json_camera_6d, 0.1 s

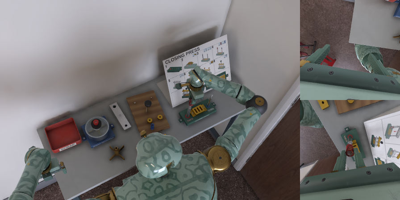R 217 -2 1619, -2 53 85, -33 -80 50, 23. L -424 328 1345, -4 53 85, 91 -34 25, 110. Base. Camera 1559, 3 -53 -85
{"right": {"position": [0.217, -0.002, 1.619], "rotation": [-0.945, 0.270, -0.187, -0.328, -0.804, 0.496], "gripper": 0.023}, "left": {"position": [-0.424, 0.328, 1.345], "rotation": [-0.417, -0.780, 0.467, 0.908, -0.336, 0.249], "gripper": 0.110}, "base": [0.000, 0.000, 0.000]}

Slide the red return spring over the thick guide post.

{"right": {"position": [0.215, 0.000, 1.624], "rotation": [-0.945, 0.287, -0.158, -0.327, -0.811, 0.485], "gripper": 0.020}, "left": {"position": [-0.425, 0.328, 1.346], "rotation": [-0.417, -0.780, 0.467, 0.908, -0.336, 0.249], "gripper": 0.110}, "base": [0.000, 0.000, 0.000]}
